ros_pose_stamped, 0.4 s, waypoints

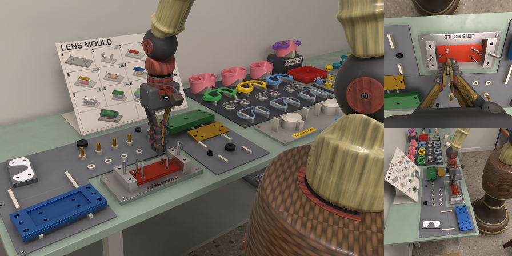R 494 -171 71, 0 0 -100, 51 86 0, 4. Base. Camera 108 604 573, 32 -83 -46, -93 -38 4
pose: {position: {x: 0.4942, y: -0.1712, z: 0.0713}, orientation: {x: -0.266, y: -0.964, z: -0.001, w: 0.001}}
gripper: {position: 0.0042}
base: {forward: 0.0000, left: 0.0000, turn_left: 0.000}

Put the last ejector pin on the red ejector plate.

pose: {position: {x: 0.4941, y: -0.1709, z: 0.0646}, orientation: {x: -0.266, y: -0.964, z: -0.001, w: 0.001}}
gripper: {position: 0.0000}
base: {forward: 0.0001, left: 0.0000, turn_left: 0.000}
